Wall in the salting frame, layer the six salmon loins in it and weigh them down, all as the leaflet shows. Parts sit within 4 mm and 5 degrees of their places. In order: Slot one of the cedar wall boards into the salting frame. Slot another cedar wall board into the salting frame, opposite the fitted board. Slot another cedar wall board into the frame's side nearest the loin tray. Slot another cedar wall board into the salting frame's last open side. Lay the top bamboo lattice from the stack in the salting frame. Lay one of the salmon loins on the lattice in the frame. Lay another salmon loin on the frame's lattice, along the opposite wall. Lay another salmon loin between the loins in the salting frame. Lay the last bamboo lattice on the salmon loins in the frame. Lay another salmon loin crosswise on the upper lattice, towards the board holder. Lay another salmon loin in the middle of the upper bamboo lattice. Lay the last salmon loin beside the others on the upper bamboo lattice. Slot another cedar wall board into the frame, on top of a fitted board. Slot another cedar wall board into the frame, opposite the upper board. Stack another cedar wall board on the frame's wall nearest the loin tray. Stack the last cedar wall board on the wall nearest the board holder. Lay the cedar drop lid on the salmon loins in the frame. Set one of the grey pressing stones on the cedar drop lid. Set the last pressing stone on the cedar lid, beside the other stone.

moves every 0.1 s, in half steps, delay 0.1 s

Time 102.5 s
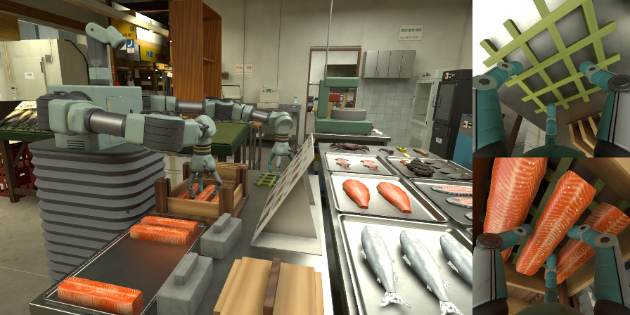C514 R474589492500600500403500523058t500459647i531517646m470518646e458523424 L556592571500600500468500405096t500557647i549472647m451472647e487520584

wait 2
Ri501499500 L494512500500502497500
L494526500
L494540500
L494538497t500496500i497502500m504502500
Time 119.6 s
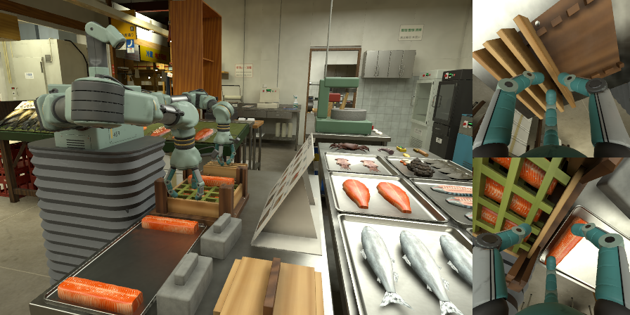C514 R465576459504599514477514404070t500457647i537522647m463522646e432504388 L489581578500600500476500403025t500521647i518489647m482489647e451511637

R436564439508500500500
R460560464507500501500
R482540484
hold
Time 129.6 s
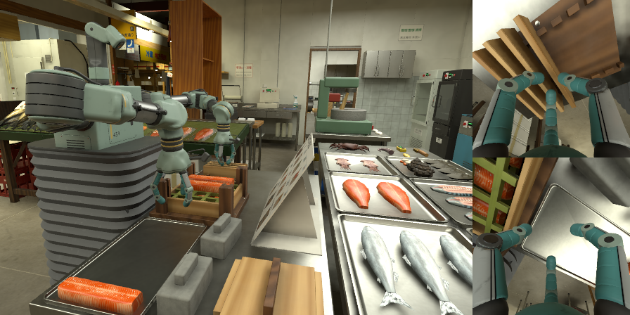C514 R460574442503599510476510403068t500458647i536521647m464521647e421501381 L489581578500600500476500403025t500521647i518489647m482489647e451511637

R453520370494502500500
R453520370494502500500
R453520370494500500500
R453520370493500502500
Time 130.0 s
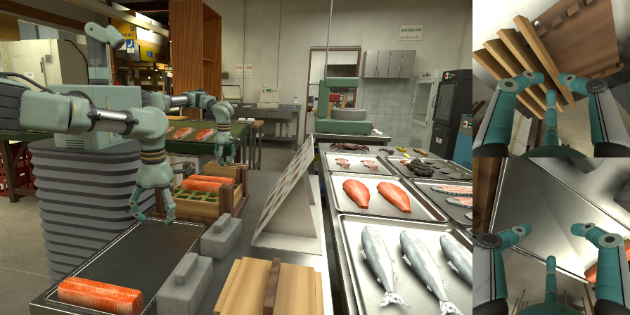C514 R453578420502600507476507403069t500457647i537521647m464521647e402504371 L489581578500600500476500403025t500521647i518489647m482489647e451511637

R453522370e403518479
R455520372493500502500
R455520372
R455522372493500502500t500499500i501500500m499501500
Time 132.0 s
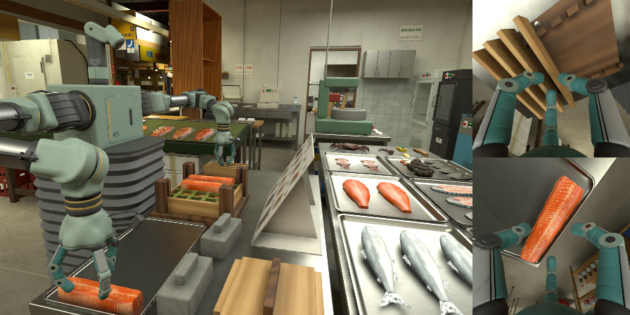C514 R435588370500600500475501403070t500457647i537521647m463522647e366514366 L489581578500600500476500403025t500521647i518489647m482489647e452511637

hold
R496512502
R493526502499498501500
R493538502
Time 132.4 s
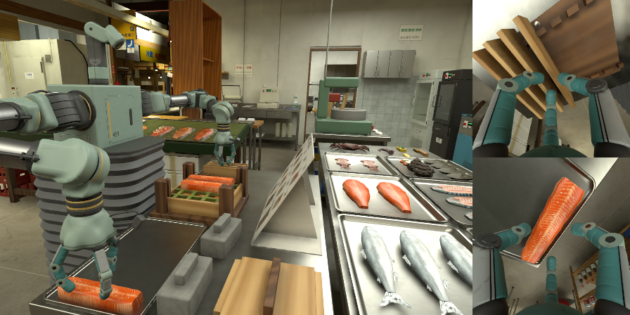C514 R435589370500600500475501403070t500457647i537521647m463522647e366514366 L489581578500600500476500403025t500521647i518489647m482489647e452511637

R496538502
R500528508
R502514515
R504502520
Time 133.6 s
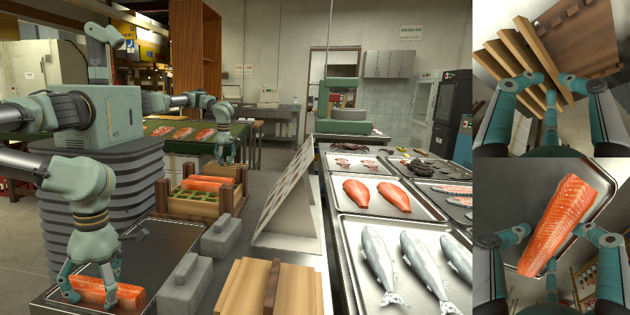C514 R436597373500600500476500403071t500457647i537521647m463522647e369515365 L489581578500600500476500403025t500521647i518489647m482489647e451511637

R497498503t500512500m510494500
Rt500501500i496498500m504498500
Rt500503498i499497499m501497499
R499498501t500506497i496495497m504495497
Rt500508498m504495498
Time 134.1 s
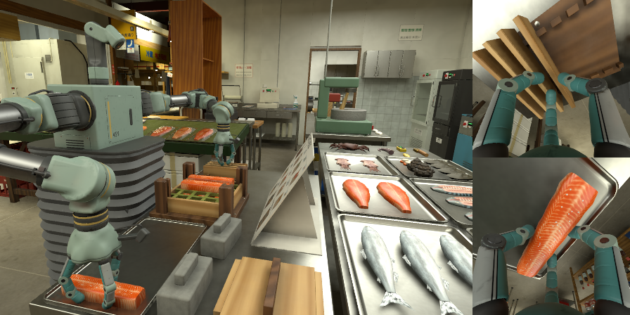C514 R435597373500600500476500403057t500462647i530519647m469519647e369515365 L489581578500600500476500403025t500521647i518489647m482489647e451511637

Rt500510498i494494498m506494498
Rm505494499
Rt500508498i496494499
Rt500508498m504494499
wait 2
R499474501
R500450503
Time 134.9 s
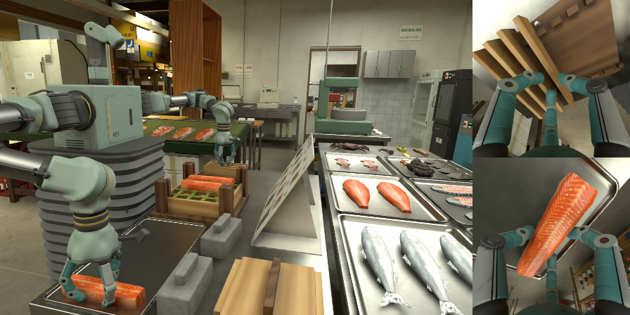C514 R435597373500600500476500403053t500464647i529517646m471518646e370515365 L489581578500600500476500403025t500521647i518489647m482489647e451511637

R502416513
R507394528i497493499m502494499
R517394559
R531406588
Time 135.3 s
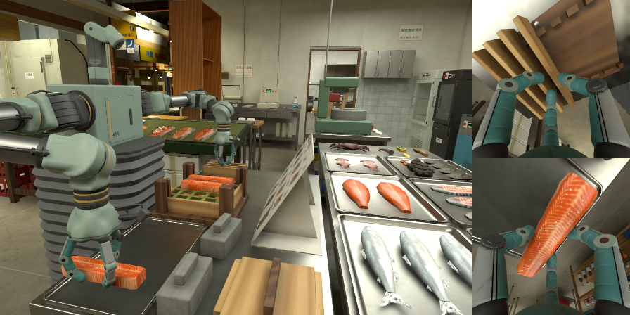C514 R436584376500600500476500403053t500464647i529517646m471518646e367513365 L489581578500600500476500403025t500521647i518489647m482489647e451511637

R539430612
R544446624
R544460630i498494499m502494499e601456511
R544468633
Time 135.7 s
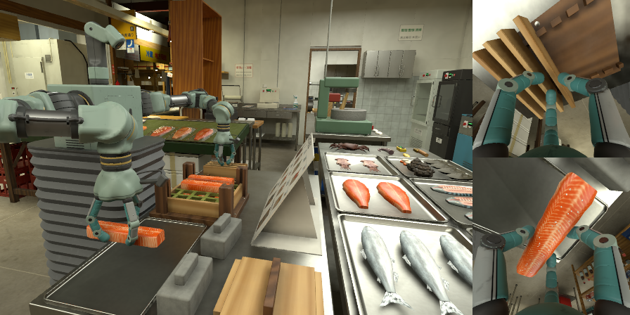C514 R443573393500600499476499403053t500463647i529517646m471517646e377508366 L489581578500600500476500403025t500521647i518489647m482489647e452511636

R544472633
R544472633
R544472633
R547472632
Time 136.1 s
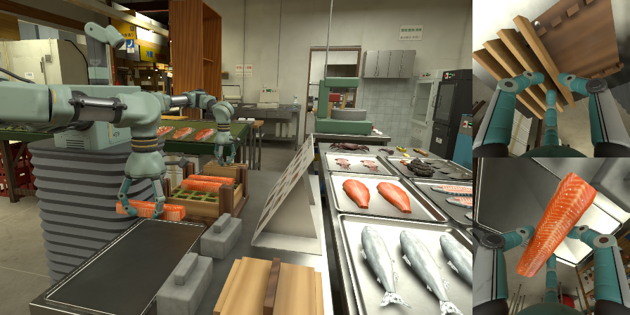C514 R451569415500600499476499403054t500463647i529517646m471517646e395502369 L489581578500600500476500403025t500521647i518489647m482489647e451511637

R546474634
R547472632
R544472633
R546472631
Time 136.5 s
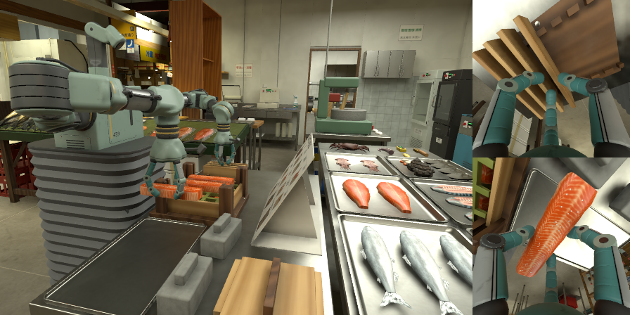C514 R459565437499600499476499403054t500463647i529517646m471517646e417497379 L489581578500600500476500403025t500521647i518489647m482489647e451511637

R544474633
R546478631
R544484627
R541492619
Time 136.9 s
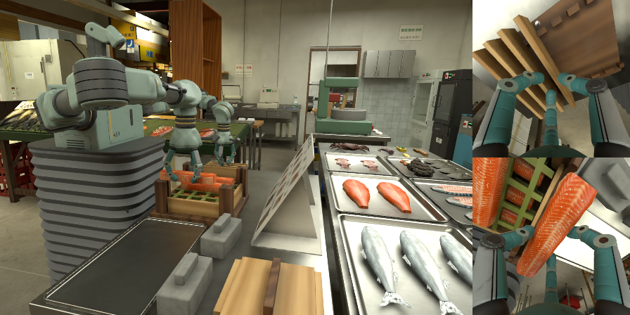C514 R467561459499600499476499403054t500463647i529517646m471517646e436495394 L489581578500600500476500403025t500521647i518489647m482489647e451511637

R529512589
R517532559
R507548525
R500552508
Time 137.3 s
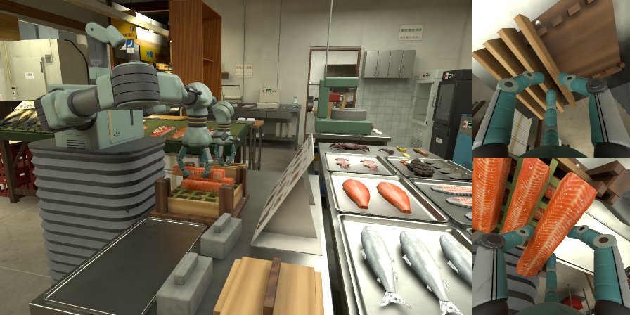C514 R472564474499600499476499403054t500463647i529517646m471517646e448495408 L489582578500600500476500403025t500521647i518489647m482489647e451511637

R499538499501498499500
hold
hold
R496496499501500499500
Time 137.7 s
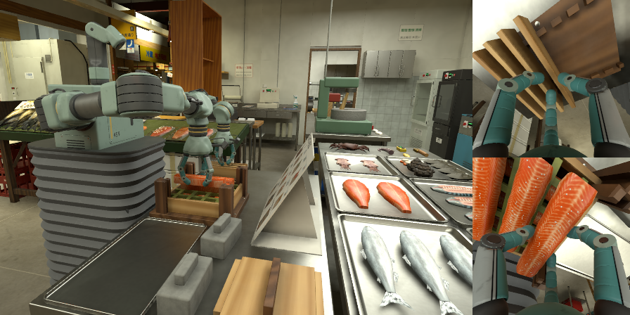C514 R473570474500600500476500403054t500463647i529517646m471517646e449500409 L489581578500600500476500403025t500521647i518489647m482489647e451511637

R496496499
hold
hold
hold
hold
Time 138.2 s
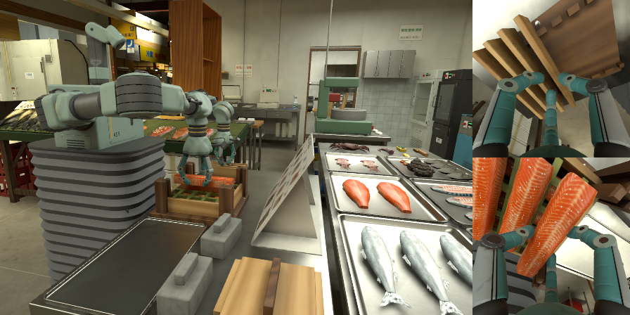C514 R473570474500600500476500403054t500463647i529517646m471517646e449501408 L489582578500600500476500403025t500521647i518489647m482489647e451511637

R497498497
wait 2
R496508496
R494522495
R494538495
R497546497
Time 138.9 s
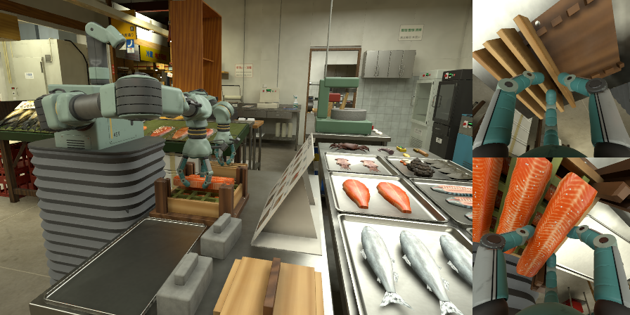C514 R472573474500600500476500403054t500463647i529517646m471517646e449502408 L489582578500600500476500403025t500521647i518489647m482489647e451511637

R499542499
R497532500t500507499i499495499m501495499
Rt500502500i499498500m500498500
Rt500499500i501500500m499500500
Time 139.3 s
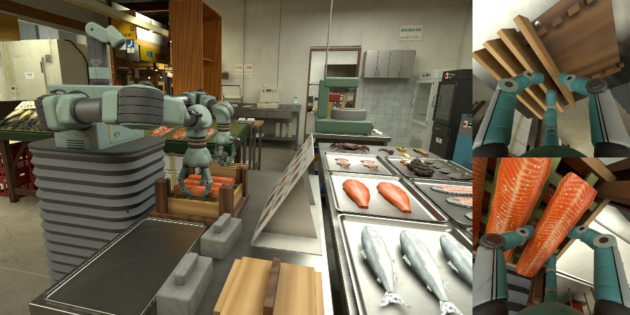C514 R472580473500600500476500403054t500463647i529517646m471517646e450507408 L489582578500600500476500403025t500521647i518489647m482489647e451511637

R497496500t500498500i502501500m498501500
R499492499t500498500i503501500m497501500
hold
R499492499
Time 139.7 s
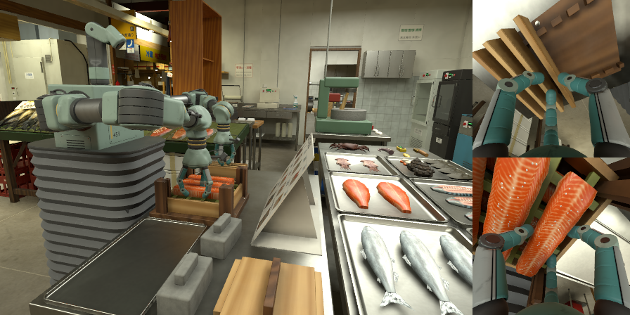C514 R472580474500600500476500403059t500461647i531519646m469519646e450507408 L489581578500600500476500403025t500521647i518489647m482489647e451511637

hold
Rt500499499
hold
hold
L499512499
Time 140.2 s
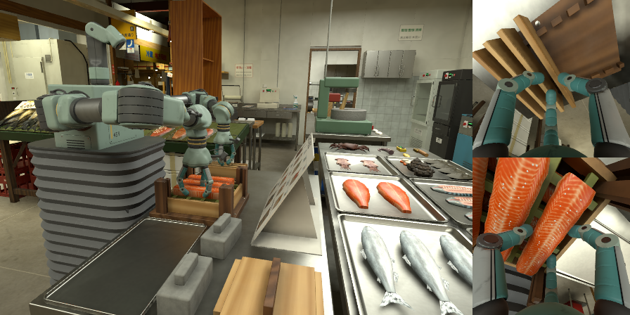C514 R472579474500600500476500403061t500460646i532519646m468519646e450507408 L489582578500600500476500403025t500521647i518489647m482489647e451511637

L499526499
L499538499
L499538499
Rt500500501 L499526499500500500500
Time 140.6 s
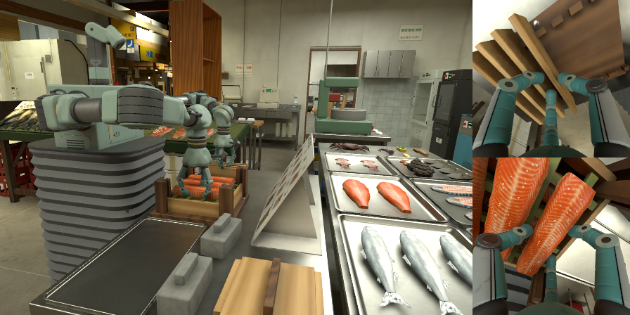C514 R472579474500600500476500403061t500460646i532519646m468519646e450507408 L489586578500600500476500403025t500521647i518489647m482489647e452512636

hold
hold
L496498499t500496500i497502500m503502500
Lt500495500i496502500m504503500
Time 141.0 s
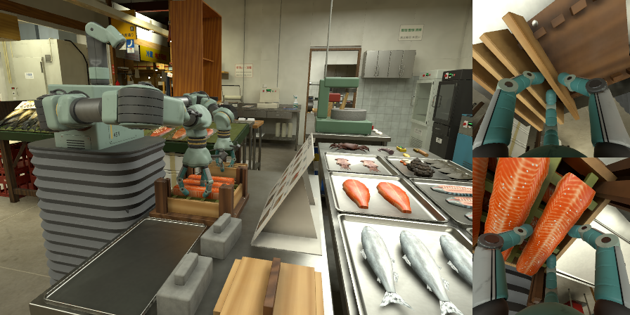C514 R472579474500600500476500403061t500460647i532519646m468519646e450507408 L489589578500600500476500403025t500520647i518489647m482489647e452513636

L497498497t500495500i496502500
Lt500495500i496503500m504503500
Rt500501500 Lt500499500i496503500m505503500
Lt500495498i494503497m506503497
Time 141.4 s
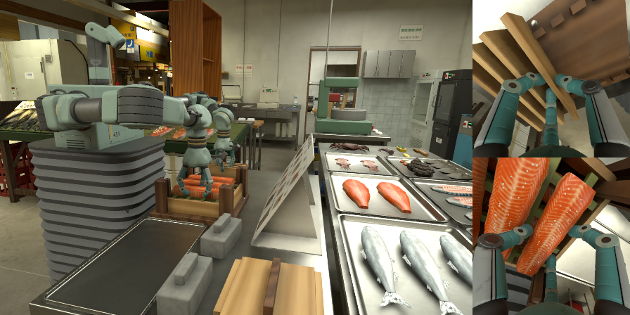C514 R472579474500600500476500403061t500460647i532519646m468519646e450507408 L489589578500600500476500403016t500515647i514492647m486492647e453513636

Lt500485492i483510489m517510489
Lt500477485i475515480m524515480
Lt500478486i481514484m519515484
Rt500500499 Lt500477486i484514487m516515487
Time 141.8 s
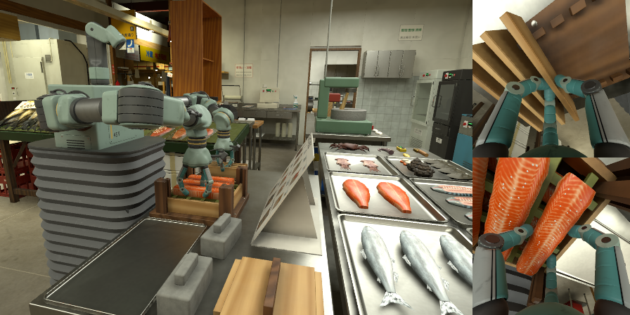C514 R472579474500600500476500403060t500460647i532519646m468519646e450507408 L489589578500600500476500403004t500514646i506493643m494493643e453513636

Lt500475485i482517485m518517485
Lt500473483i481518483m519518482
Lm519519482
Lt500475485i483518484m518519484
Rm500499500
R497486500i500499499 L497484497t500476485i485518485m516518485
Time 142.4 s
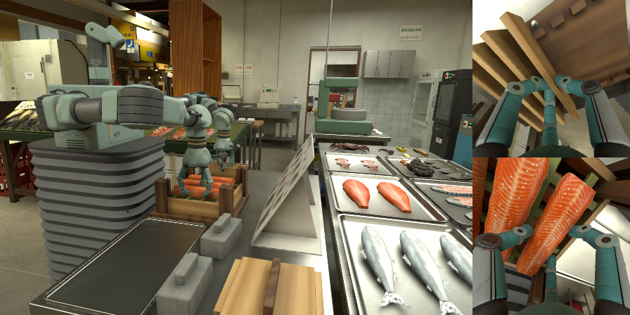C514 R472579474500600500476500403061t500460646i532519646m468519646e450507408 L489589578500600500476500403004t500514646i506494643m495494643e453513636

R497466500 L496462499t500476485i485517486m515518485
R497446497t500502500i502500500m499500500 L497432497t500476486i487517488m513517487
R497434497500502500500 L497406500500496500500
R498440482499510499500t500501500i499500500m502499500 L500396492500486500500t500477486i488517489m512517488
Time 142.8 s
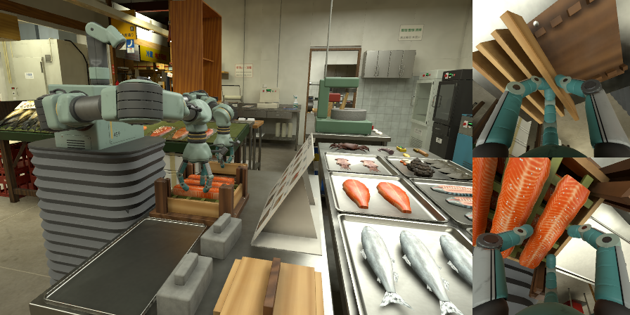C514 R472574474500600500476500403060t500461646i532518646m467519646e449504408 L489583578500600500477500403004t500514646i506494643m495494643e452512636

R502458459499520499500t500504500i493497499m507496499 L500398476499472501500i489516489m511517488
R507480428498532496500t500501500i499500500m502500500 L505412456499460501500i490516489m510517489
R511496402498540496500t500505499i495497499m505497499 L508426435499452501500
R515506383498546493500t500501500i500500501m501500500 L510442417499450501500i491516490m509517490
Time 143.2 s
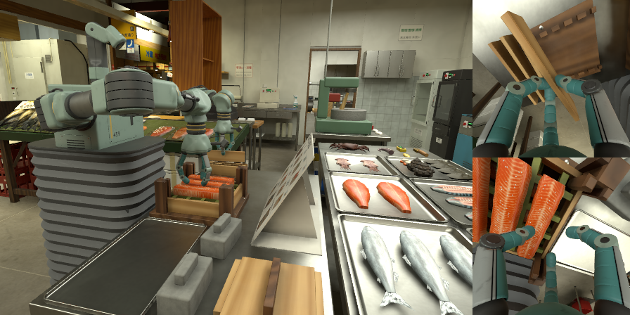C514 R473568467502600499465500406054t500463646i530517646m471517646e446499404 L489567574500600499492499400004t500514646i506494643m494494643e453507635

R517510375498548493500t500504499i495497499m505497499 L511454402499450501500e569470433
R521512373498548493500t500499501i500500501m500500501 L512464392497450503500i492516491m508517490
R527512376498548493500t500503500i496497499m504498499 L515472383496450502500
R537510379500546492500t500499501i500500501m499500501 L516476379496448502500i493516492m507517491
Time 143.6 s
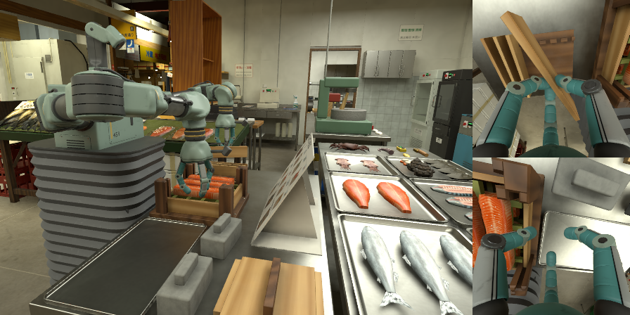C514 R477569446505600498441501419048t500466646i527516646m473515646e435501391 L492560558499600498521498402004t500515646i506495643m494495643e463502625

R546510385500548492500t500504499i496497499m504498499 L514478378497448500500i494516492m506517491
R553510389500548492500t500500501i500500501m500500501 L514478378499448501500
R559510391500548492500t500501501i502501501m498501501 L514478378497450503500
R563508392500548492500t500500501i500500501m500500501 L516480376496450502500
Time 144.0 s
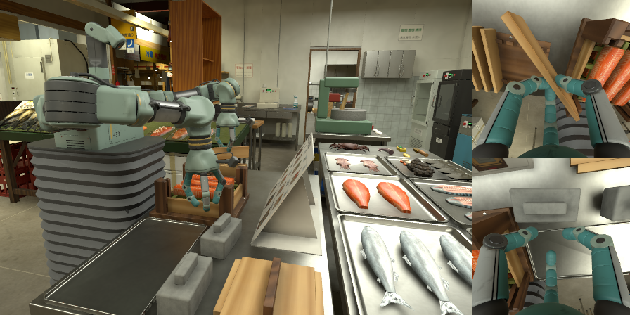C514 R485571427508600496421504438044t500468646i525514646m475514646e427503384 L495556538499600497549498413004t500515646i506495643m494495644e475500609

R569508395501546490500t500502500i501501500m499501500 L516480376496450502500t500479488i483512486m517512486
R575506398501546490500t500503499i497498499m503498499 L517480377496450502500
R578508400501546490500t500502500i499500500m499500500 L516478379497448503500
R581508403501548490500t500502499i498499499m502499499 L516478379497450503500
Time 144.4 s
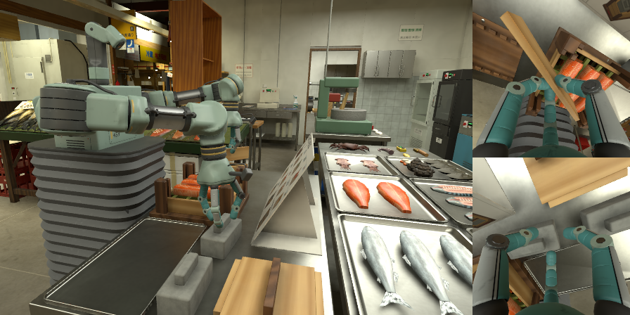C514 R497573409512599495408509462043t500470646i525514646m475514646e426506383 L498553517499600495572497430004t500514646i505494643m494494643e484499591

R579510407502548489500t500505499i494497498m506496498 L514482380497450503500
R577514410502548489500t500501500i498499500m502499500 L515486386497450503500
R573518415502546489500t500504499i495497499m504498499 L513492390497450503500
R567526421502546489500t500499501i503502502m497502502 L511500407497452503500
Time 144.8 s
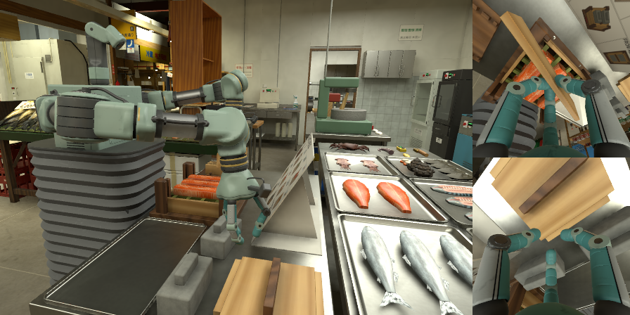C514 R510576393515599493402514488036t500473646i522513645m478512645e430510386 L501551497498600493589499454004t500514646i505494643m494494643e488499572

R565534429504546487500 L508512429497460503500
R551542444505544488500i503502501m497502501 L505516459499470501500
R534546463504536490500 L501512482
R516536482501524493500
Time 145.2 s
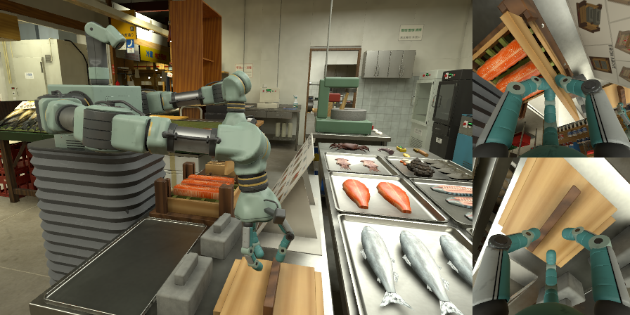C514 R520581382518598491403519512040t500472647i524514647m476514647e438516393 L502552485498600492596500473004t500514646i505494643m494494643e488501559

R505520494 L499498501499498499500
hold
R497498503499502499500
hold
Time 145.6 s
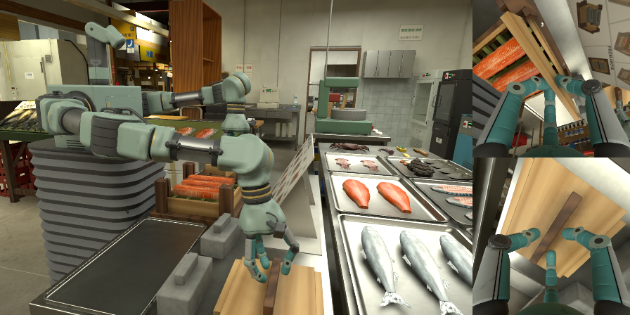C514 R522586379520597490405522522040t500472647i524514647m476514647e440519395 L502553484498600492597500476004t500514646i505494643m494494643e489501558

hold
L497498503
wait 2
R497496506
R496494507
hold
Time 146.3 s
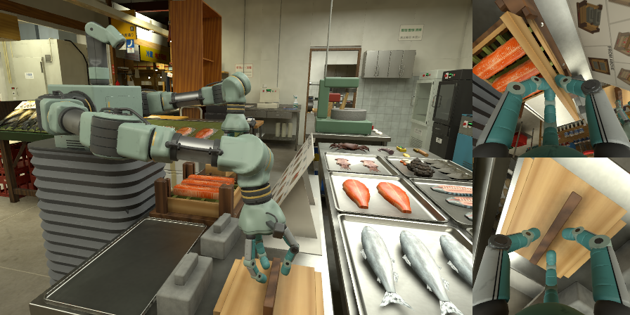C514 R522586379520597489405522522040t500472647i524514647m476514647e440519395 L502553484498600492597500476004t500514646i505494643m494494643e489502558

R496494507
hold
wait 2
L499504504498500496500
L497512506497500492500
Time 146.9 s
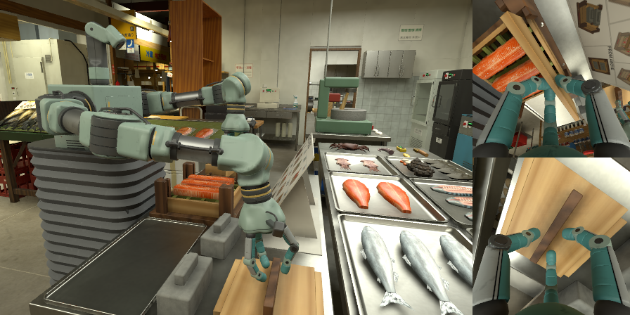C514 R522586380520597489405522522040t500472647i524514647m476514647e440519395 L502553484498600492597500476004t500514646i505494643m494494643e489502558

L497522506
L497524506
L498522509
L501518511501500499500
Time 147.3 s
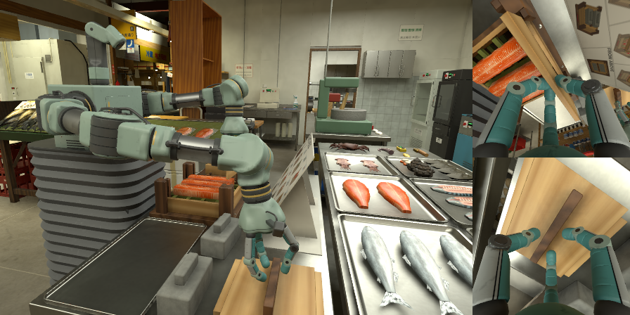C514 R522586380520597489405522522040t500472647i524514647m476514647e440519395 L502556485502600491597496476004t500514646i505494643m494494643e489504560

L499516510504500498500
L499514507507500498500
L497514503508498497500
L497516503508498497500
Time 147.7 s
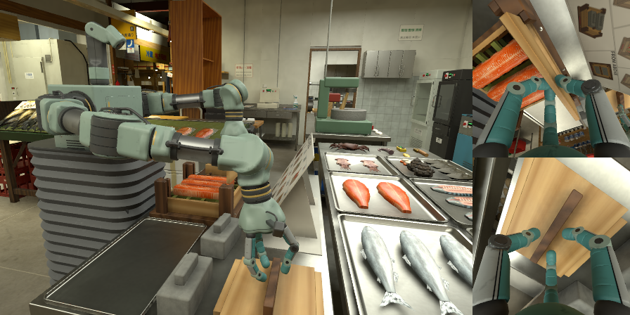C514 R522586380520597490405522522040t500472647i524514647m476514647e440519395 L502560486503600492597496476004t500514646i505494643m494494643e489505560

L497526500508498497500m517513486
L499536499508500500500
L499548499
L499554499
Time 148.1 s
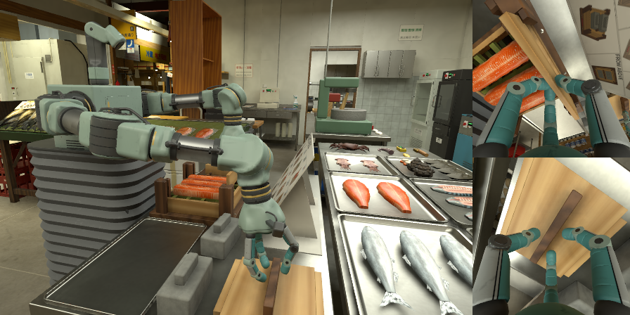C514 R522586380520597490405522522040t500472647i524514647m476514647e440519395 L502563485504600497597495477004t500514646i505494643m494494643e489506557

L497548500501500499500
R496496502 L496538502t500484492i487510490m513510490
L496522502t500494498i495503497m505504497
Lt500501500i501500500m499500500
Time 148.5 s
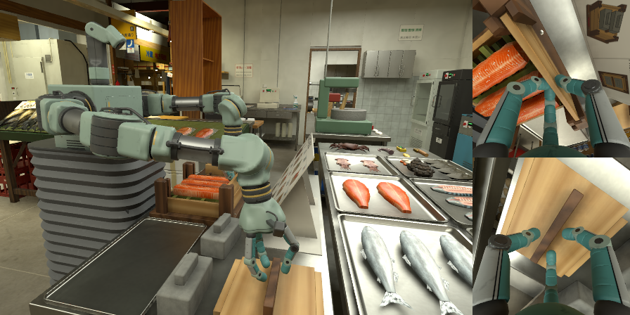C514 R522586380520597489405522522040t500472647i524514647m476514647e440519395 L502572485504600499597496476004t500514646i505494643m495494643e489511555

Lt500502500i502499500m498499500
Lt500503499i502499500m497499500
Lt500503499i503498500m497498500
hold
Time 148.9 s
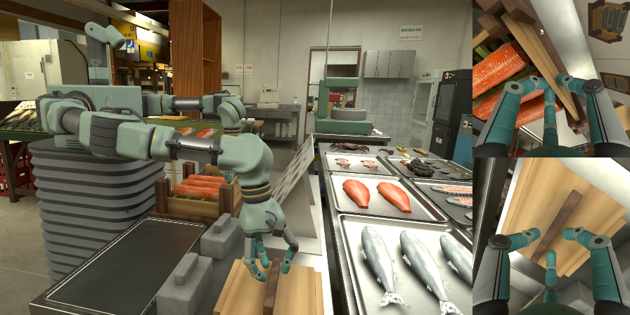C514 R522586380520597490405522522040t500472647i524514647m476514647e440519395 L502573485505600499597495476009t500517647i508493643m492493644e489512555

Li504498501m496498501
Li505499502m495499502
Lt500501501i506499502m494499502
Li505499502m495499502
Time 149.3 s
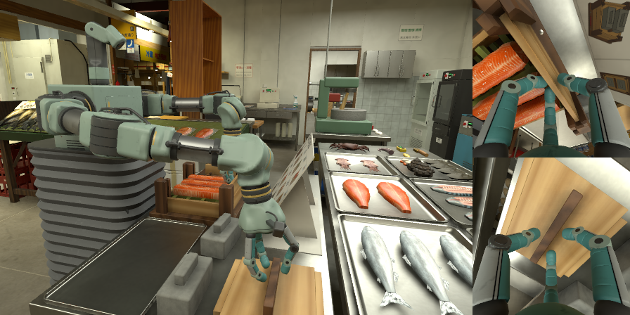C514 R522586380520597490405522522040t500472647i524514647m476514647e440519395 L502574485504600499597495476016t500520646i511491644m488491645e489512555

Li504499501m496499501
hold
Li502500501
hold
hold
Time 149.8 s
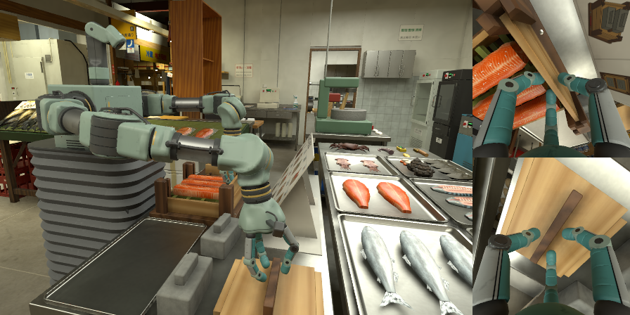C514 R522586380520597490405522522040t500472647i524514647m476514647e440519395 L502573485504600499597495476025t500521647i518490647m483490646e489512555

hold
L497498506
hold
hold
L499498504
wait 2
